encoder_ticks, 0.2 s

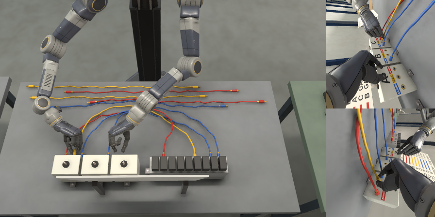R joints 54 55 -69 56 109 -52 -136, 662 -298 52, 79 4 -62, -2 100 4, 1, tips 14 36 124, 16 59 125, 7 44 67, -10 42 60, -21 40 54. L joints -3 53 -41 58 44 -44 -72, 680 -95 113, 73 -3 -68, 0 100 -4, 7, tips 15 -31 124, 15 -63 126, 6 -44 74, -9 -40 66, -21 -39 59. Torso joints 608. Base. Camera 1076 81 1202, -47 1 -88, 1 100 0
2663,2678,1258,2681,3284,1459,502,1,14,36,124,16,59,125,7,44,67,-10,42,60,-21,40,54,2016,2652,1582,2713,2548,1553,1224,7,15,-31,124,15,-63,126,6,-44,74,-9,-40,66,-21,-39,59,608,0,0,2048

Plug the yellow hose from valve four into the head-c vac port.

2660,2680,1258,2675,3283,1457,503,0,14,39,123,16,55,124,7,44,67,-10,42,60,-21,40,55,2016,2652,1582,2713,2548,1553,1224,7,15,-31,124,15,-63,126,6,-43,73,-9,-41,66,-21,-39,59,608,0,0,2048
